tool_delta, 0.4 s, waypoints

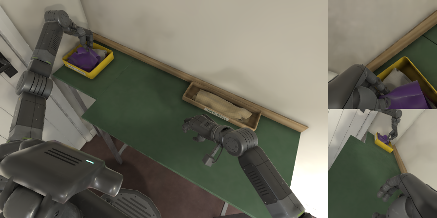R 130 666 300, -13 98 15, -64 -20 74, 29, tips 15 25 125, 24 69 125, 6 68 125, -10 40 66, -22 39 59. L -364 694 788, -5 99 -9, -49 -10 -87, 0, tips 16 -36 125, 23 -50 126, 2 -46 125, -10 -43 56, -22 -42 51. Base. Camera 775, 3 85 52, 100 -4 0

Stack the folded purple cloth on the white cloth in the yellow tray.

R500500500500500500499t500500500i500500500m500500500r500500500l500500500 L501477508509500500500t501480493i497510496m502507496r500500500l500500500 B500500500
